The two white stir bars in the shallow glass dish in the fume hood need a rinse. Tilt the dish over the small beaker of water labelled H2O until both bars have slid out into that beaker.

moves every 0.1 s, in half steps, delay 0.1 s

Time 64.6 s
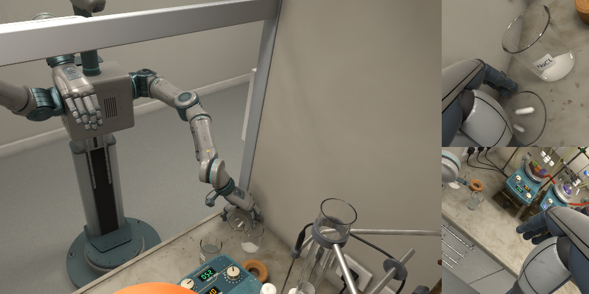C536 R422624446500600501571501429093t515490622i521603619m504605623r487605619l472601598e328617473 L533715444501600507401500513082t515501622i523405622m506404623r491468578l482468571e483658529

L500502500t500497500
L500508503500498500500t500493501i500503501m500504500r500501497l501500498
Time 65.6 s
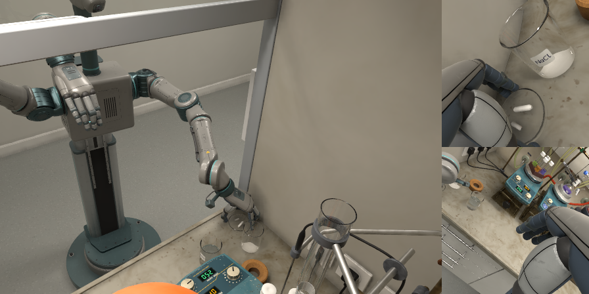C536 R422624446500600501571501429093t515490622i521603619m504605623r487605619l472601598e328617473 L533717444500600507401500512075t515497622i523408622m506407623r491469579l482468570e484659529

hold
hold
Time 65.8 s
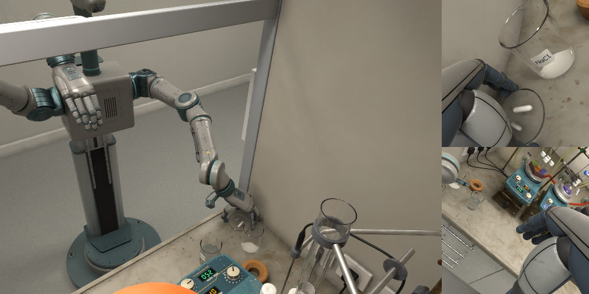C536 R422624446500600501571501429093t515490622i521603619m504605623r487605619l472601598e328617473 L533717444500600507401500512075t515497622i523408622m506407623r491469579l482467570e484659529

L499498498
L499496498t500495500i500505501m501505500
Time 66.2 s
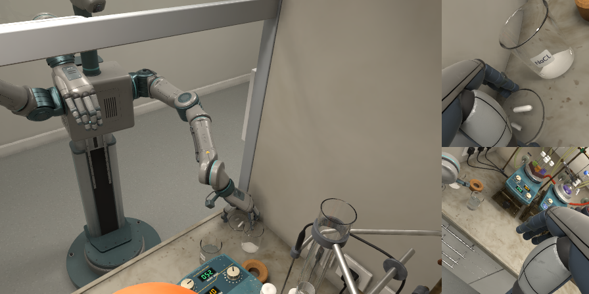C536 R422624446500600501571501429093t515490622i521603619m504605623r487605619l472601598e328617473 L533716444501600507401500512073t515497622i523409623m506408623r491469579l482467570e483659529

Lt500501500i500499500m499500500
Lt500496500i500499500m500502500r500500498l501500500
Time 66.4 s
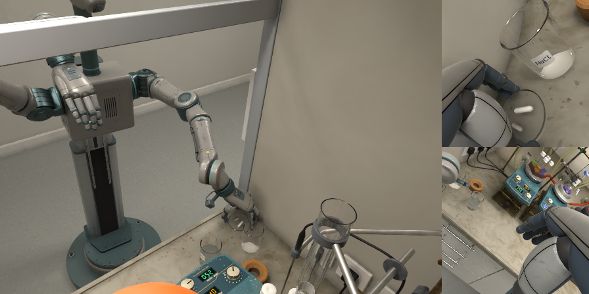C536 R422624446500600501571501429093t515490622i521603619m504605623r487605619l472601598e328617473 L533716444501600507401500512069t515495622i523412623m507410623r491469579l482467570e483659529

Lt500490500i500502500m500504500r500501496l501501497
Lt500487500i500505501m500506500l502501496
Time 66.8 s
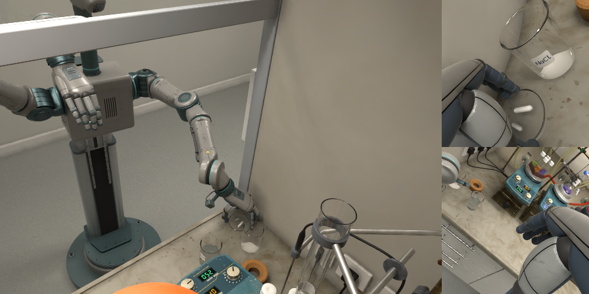C536 R422624446500600501571501429093t515490622i521603619m504605623r487605619l472601598e328617473 L533716444501600507401500512067t515493622i523412623m506410623r492469575l483468567e483659529

Lr500501496l501501496
Lt501488499r500501496l501501496
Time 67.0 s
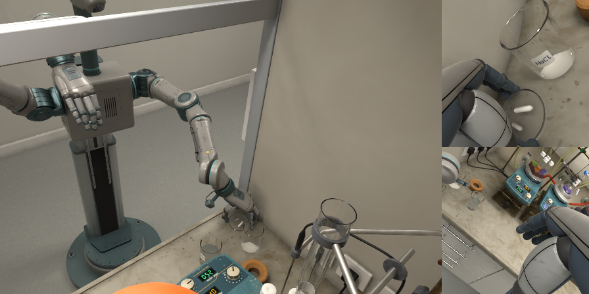C536 R422624446500600501571501429093t515490622i521603619m504605623r487605619l472601598e328617473 L533716444501600507401500512067t515493622i524412623m506411623r492470574l483469565e483659529

Lr500501496l501501496
L500492500r500501496l501500497
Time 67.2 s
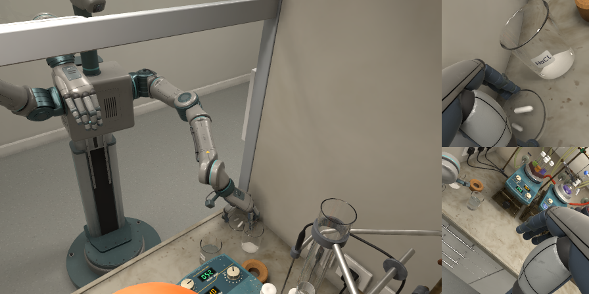C536 R422624446500600501571501429093t515490622i521603619m504605623r487605619l472601598e328617473 L533716444501600507401500512066t515494622i524413623m506411623r492471572l483469563e483659529

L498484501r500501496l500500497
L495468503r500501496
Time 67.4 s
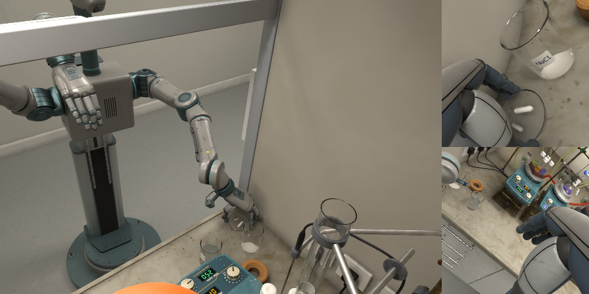C536 R422624446500600501571501429093t515490622i521603619m504605623r487605619l472601598e328617473 L533715444501600507401500512066t515494622i524413623m506412623r492471570l484470560e483659529

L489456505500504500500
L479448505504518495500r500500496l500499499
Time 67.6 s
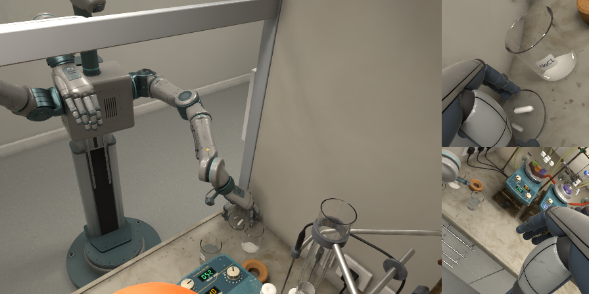C536 R422624446500600501571501429093t515490622i521603619m504605623r487605619l472601598e328617473 L532713444501600506401500512066t515494622i524413623m506412623r492472568l483470558e484657530

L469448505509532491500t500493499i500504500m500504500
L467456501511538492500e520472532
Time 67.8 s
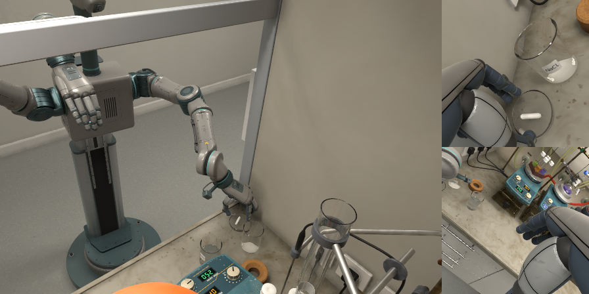C536 R422624446500600501571501429093t515490622i521603619m504605623r487605619l472601598e328617473 L530707445503600507402502518050t516483622i523417624m506419622r492472566l483470558e486652532

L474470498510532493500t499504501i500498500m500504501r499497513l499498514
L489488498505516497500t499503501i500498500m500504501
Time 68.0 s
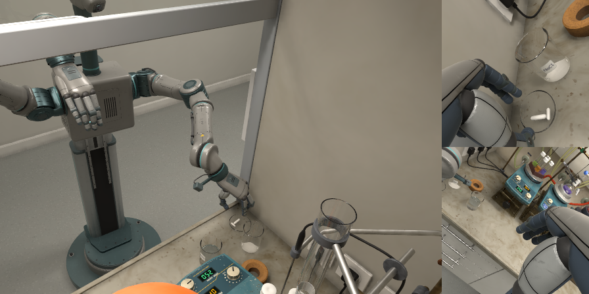C536 R422624446500600501571501429093t515490622i521603619m504605623r487605619l472601598e328617473 L527701445508599511405504532045t516480621i523420624m506420622r492472565l483469557e488649536

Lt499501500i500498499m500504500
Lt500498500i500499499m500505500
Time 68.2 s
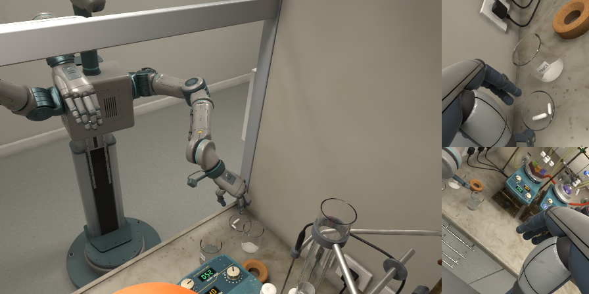C536 R422624446500600501571501429093t515490622i521603619m504605623r487605619l472601598e328617473 L525700445511599512408505539048t515483622i523417624m506423623r491470575l482468567e489648537

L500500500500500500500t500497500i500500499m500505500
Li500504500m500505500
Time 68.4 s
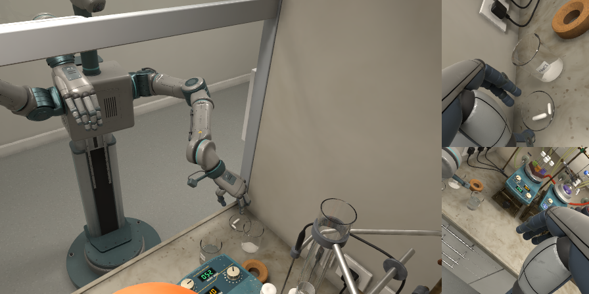C536 R422624446500600501571501429093t515490622i521603619m504605623r487605619l472601598e328617473 L525700445510599512408505539045t515482622i523417623m506425623r491469579l482468570e489648537

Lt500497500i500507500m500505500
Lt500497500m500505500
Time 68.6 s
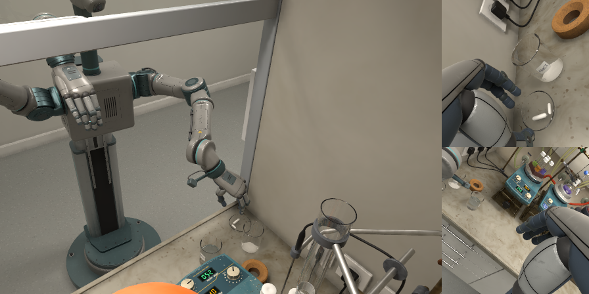C536 R422624446500600501571501429093t515490622i521603619m504605623r487605619l472601598e328617473 L525700445510599512408505539042t515480622i523418623m506429623r491469579l482467570e489648537

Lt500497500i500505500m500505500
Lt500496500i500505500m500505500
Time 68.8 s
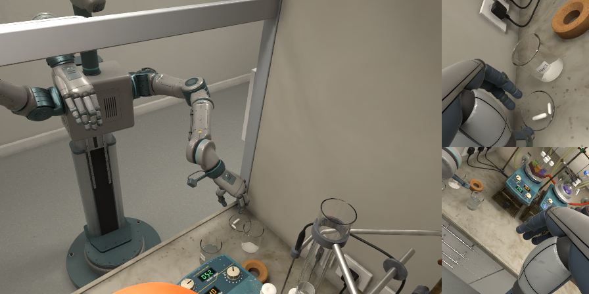C536 R422624446500600501571501429093t515490622i521603619m504605623r487605619l472601598e328617473 L525700445510599512408505539036t515479622i523423623m506432623r491469579l482467570e489648537

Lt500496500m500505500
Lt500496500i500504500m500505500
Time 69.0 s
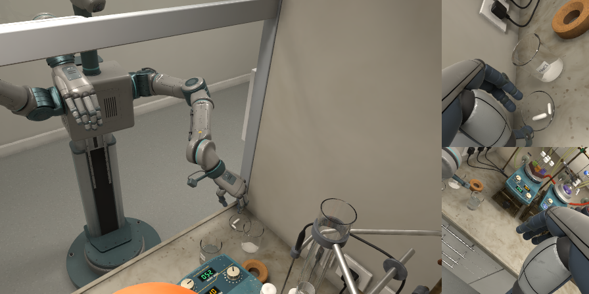C536 R422624446500600501571501429093t515490622i521603619m504605623r487605619l472601598e328617473 L525700445510599512408505539031t515477622i523426623m506435623r491469579l482467570e489648537

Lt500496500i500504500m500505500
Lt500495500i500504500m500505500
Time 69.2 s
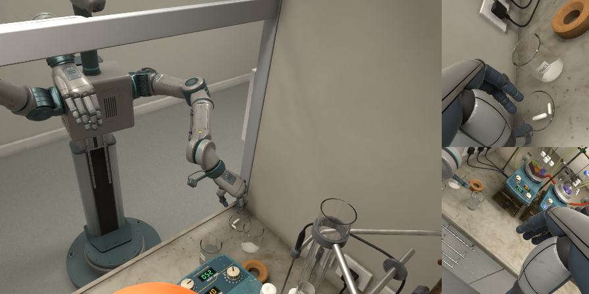C536 R422624446500600501571501429093t515490622i521603619m504605623r487605619l472601598e328617473 L525700445510599512408505539026t515474622i523428623m506438623r491469579l482467570e489648537

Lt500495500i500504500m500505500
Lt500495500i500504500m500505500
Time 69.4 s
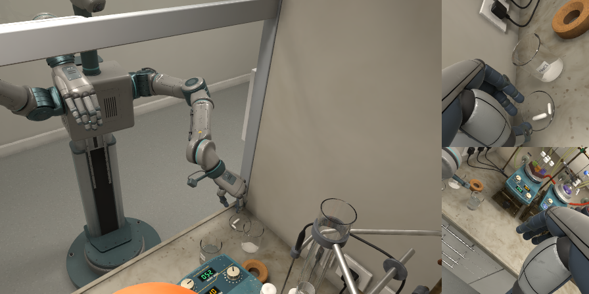C536 R422624446500600501571501429093t515490622i521603619m504605623r487605619l472601598e328617473 L525700445510599512408505539021t515472622i523431623m506441623r491469579l482467570e489648537

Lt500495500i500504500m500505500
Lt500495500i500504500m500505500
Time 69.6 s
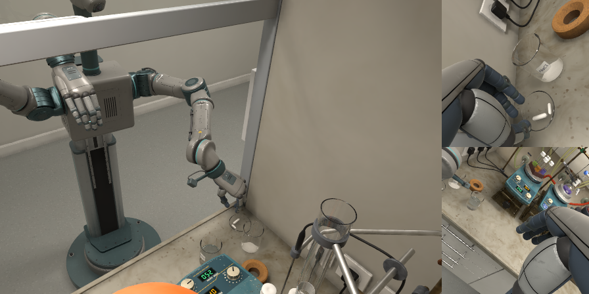C536 R422624446500600501571501429093t515490622i521603619m504605623r487605619l472601598e328617473 L525700445510599512408505539014t515468622i523434623m506445623r491469579l482467570e489648537

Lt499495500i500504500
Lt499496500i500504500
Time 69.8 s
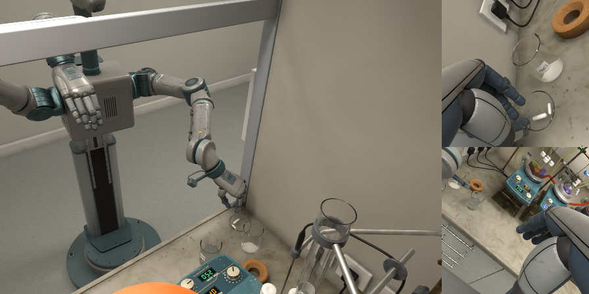C536 R422624446500600501571501429093t515490622i521603619m504605623r487605619l472601598e328617473 L525700445510599512408505539009t516466622i523436623m506447623r491469579l482467570e489648537

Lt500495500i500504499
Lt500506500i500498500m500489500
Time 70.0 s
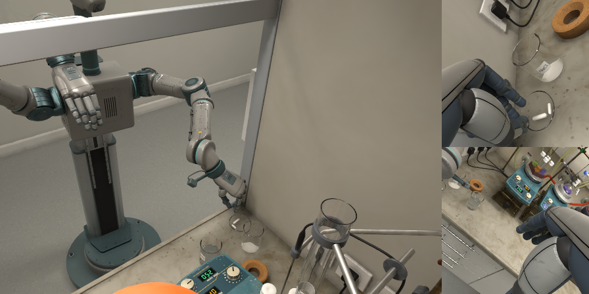C536 R422624446500600501571501429093t515490622i521603619m504605623r487605619l472601598e328617473 L525700445510599512408505539004t515463622i523438623m506449623r491469579l482467570e489648537

L503502500500498500500t500519500i500485501m500475501
L506506498498494501500t500530500i500473501m500471500
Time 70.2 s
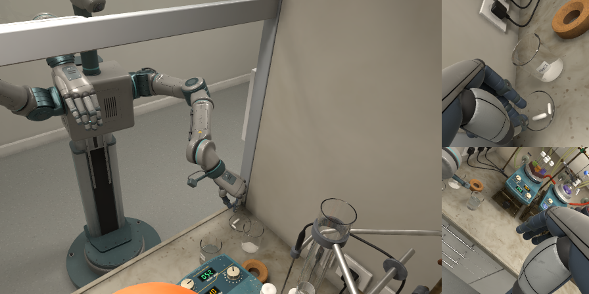C536 R422624446500600501571501429093t515490622i521603619m504605623r487605619l472601598e328617473 L525700445510599512408505539004t515462622i523440622m506447623r491469579l482467570e489648537

L512514496497488502500t500529499i500473499m500472499
L518520497495484503500t500519499m500481499
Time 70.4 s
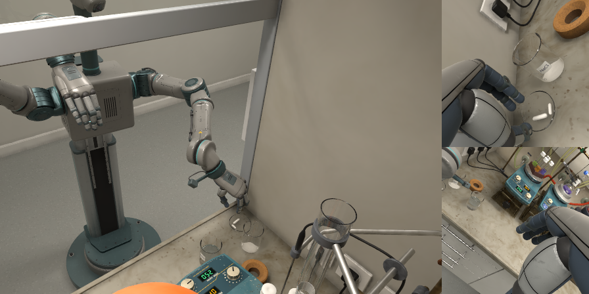C536 R422624446500600501571501429093t515490622i521603619m504605623r487605619l472601598e328617473 L526700445510599512407505537037t515478623i524425624m506427624r491469579l482467570e489648537

L522524497495480506500i500493499
L524526496495478506500
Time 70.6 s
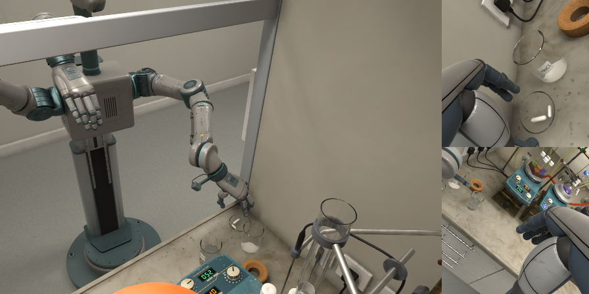C536 R422624446500600501571501429093t515490622i521603619m504605623r487605619l472601598e328617473 L528702444508599511405504531068t515494622i524410623m506412623r491469579l482467570e488650535

L522524497493480505500
L519520496495482503500
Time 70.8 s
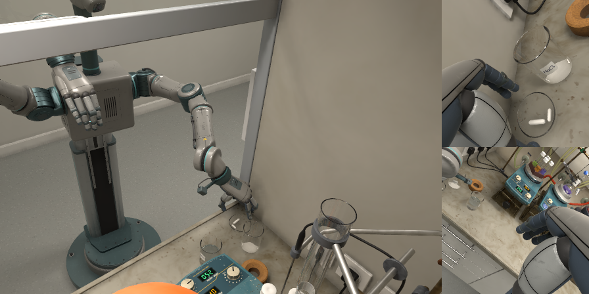C536 R422624446500600501571501429093t515490622i521603619m504605623r487605619l472601598e328617473 L530705444504599509403502523073t515497622i524408622m506409623r491469579l482467570e486652532

L515514497497488502500
L506510498498492501500t500504500i500496499m500495500
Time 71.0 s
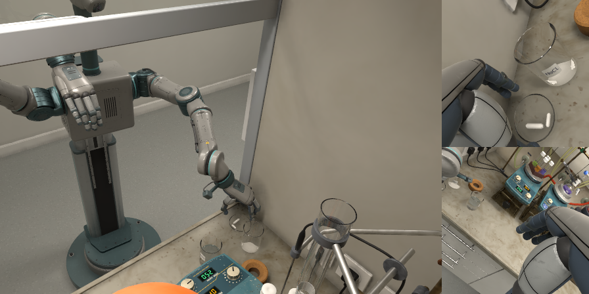C536 R422624446500600501571501429093t515490622i521603619m504605623r487605619l472601598e328617473 L532708443502600507401501516074t515497622i524408622m506408623r491469579l482467570e484655530

hold
L500500500
